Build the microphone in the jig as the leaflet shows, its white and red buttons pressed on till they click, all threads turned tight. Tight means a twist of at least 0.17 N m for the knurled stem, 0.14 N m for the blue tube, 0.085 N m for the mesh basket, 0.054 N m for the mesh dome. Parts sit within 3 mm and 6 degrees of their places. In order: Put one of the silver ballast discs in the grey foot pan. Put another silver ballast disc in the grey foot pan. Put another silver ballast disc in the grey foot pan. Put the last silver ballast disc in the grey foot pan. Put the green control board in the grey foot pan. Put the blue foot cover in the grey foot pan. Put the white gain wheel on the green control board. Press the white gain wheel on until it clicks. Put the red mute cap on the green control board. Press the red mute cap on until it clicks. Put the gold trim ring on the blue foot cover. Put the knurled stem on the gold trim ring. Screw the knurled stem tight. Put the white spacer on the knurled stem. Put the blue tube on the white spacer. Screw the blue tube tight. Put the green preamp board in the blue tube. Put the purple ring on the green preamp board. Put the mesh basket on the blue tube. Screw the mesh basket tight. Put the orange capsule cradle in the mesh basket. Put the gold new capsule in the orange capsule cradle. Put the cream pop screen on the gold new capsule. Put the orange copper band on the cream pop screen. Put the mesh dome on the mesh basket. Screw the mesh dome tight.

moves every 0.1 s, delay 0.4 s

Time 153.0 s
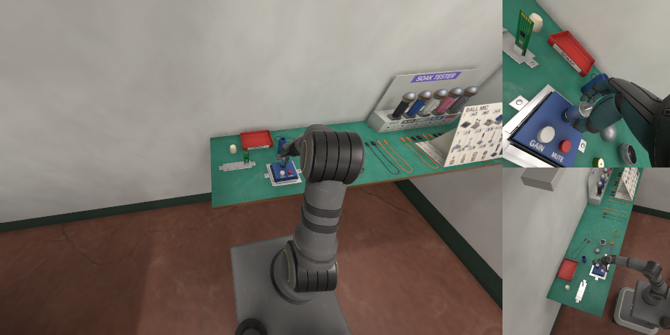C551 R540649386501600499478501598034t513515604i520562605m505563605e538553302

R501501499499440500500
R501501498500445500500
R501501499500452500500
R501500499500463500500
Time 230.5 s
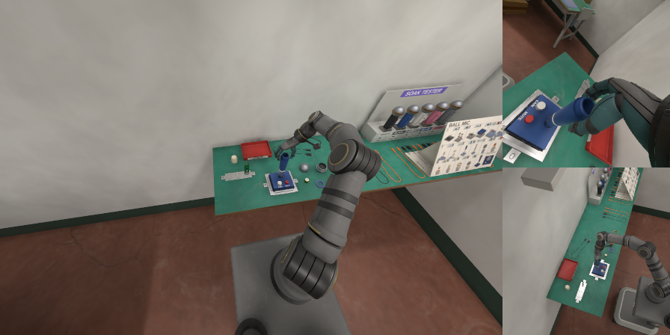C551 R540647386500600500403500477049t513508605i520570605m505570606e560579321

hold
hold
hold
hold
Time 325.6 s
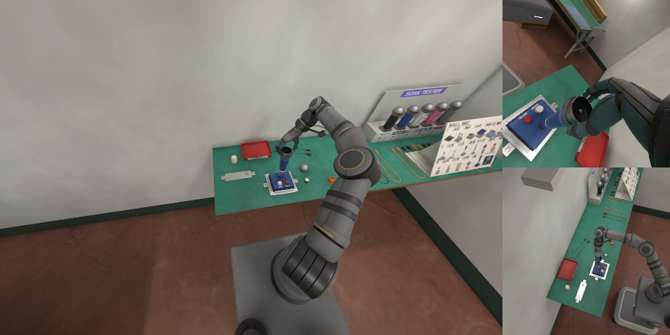C551 R541634386500600500404500473058t513503604i520574605m505575605e567582318

hold
hold
R499500500
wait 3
Rt500507500i500494500m500495500
R500500500500499500500
Rt500507500i500494500m500495500
Rt500506500i500495500m500495500
R500500500500499500500t499500500i500495500m500495500
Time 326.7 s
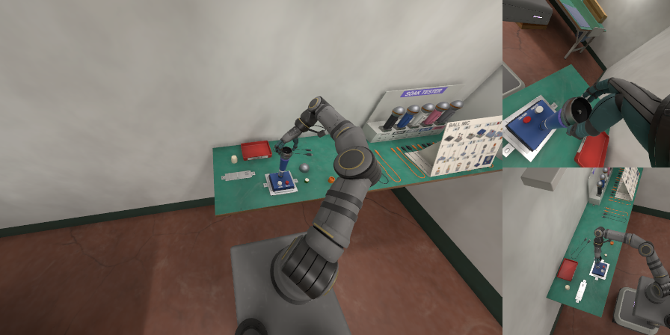C551 R540634386500600500404500473058t513504604i520574605m505574605e567582318

R500499500500500500500i500500501m500498500
R500500500500507500500t500505500i500499500
R500500500500517500500t500509500i500498500
R500499500500528500500m500499499
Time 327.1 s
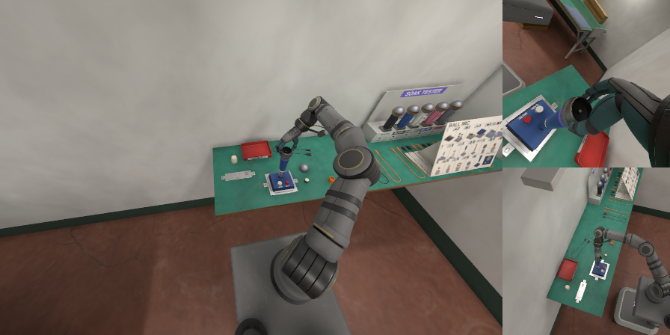C551 R540634386500600500404500472046t513509604i520568605m505569605e567582319

R500499500500538500500t501508500i499497500m500497500
R500499501500548501500
R500499501500554501500i499496500m500497500e500462459
R500500500500558500500
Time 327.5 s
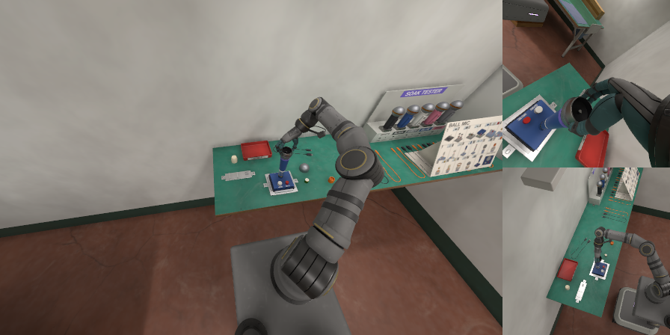C551 R540634386500600500401500485046t512509604i520568606m505568606e569578314

R500500500501558500500
R500500501501555500500
R500501501500550500500
R500501501500543500500
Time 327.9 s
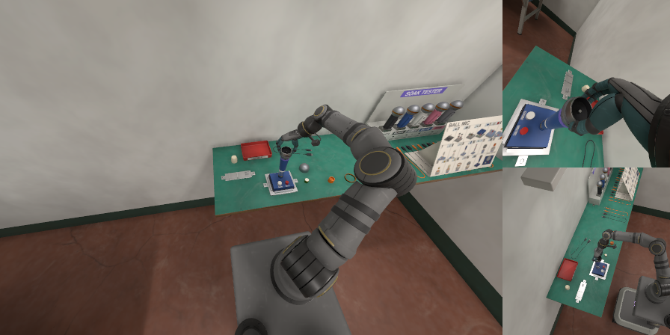C551 R540634386500600499411500545045t513510605i520568606m505568606e569565301

R500500501500538500500
R500500500500534499500
R500500500500532499500
R500500501500531500500
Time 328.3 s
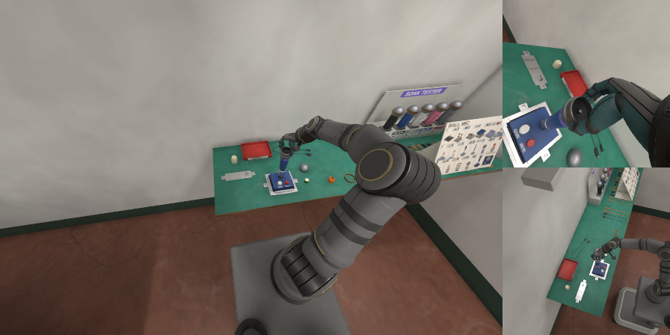C551 R540635386500600499460501592045t513510605i520568606m505568606e554552293

R500500501500532500500
R500500501500535500500
R501500501500539499500
R501500501500545499500
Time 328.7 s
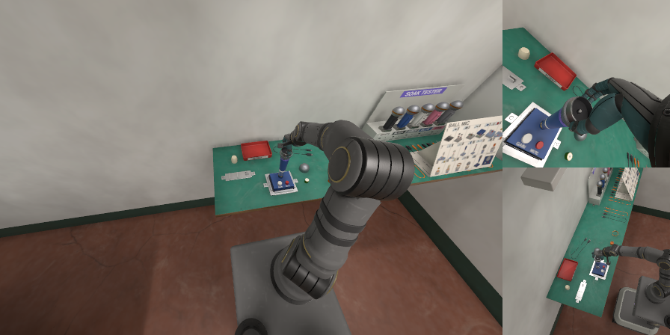C551 R540634386500600500503500600045t513510605i520568606m505568606e540549292

R501500501500550498500
R501500501500550498500
R501500500500546499500e488514526
R501500500500537499500
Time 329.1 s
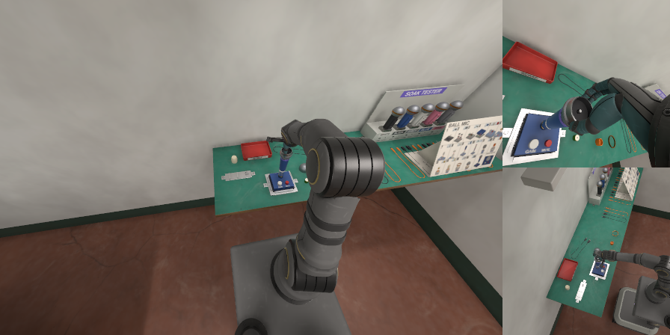C551 R540634386499600500547501588045t513510605i520568606m505568606e532549294

R501500500500527500500
R500500500500515500500t503507499i499496499
hold
hold
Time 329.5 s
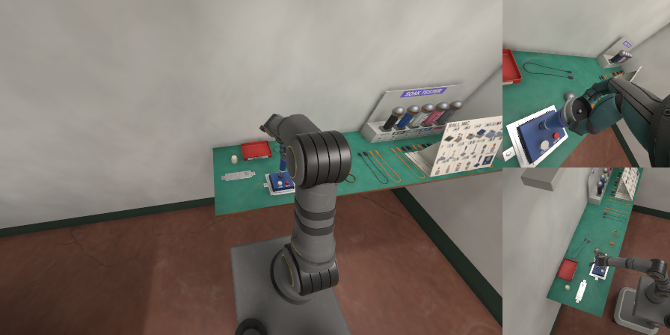C551 R541634386500600500589500545045t512510605i520568606m505568606e527554303

hold
hold
Rt505507500
R502500500
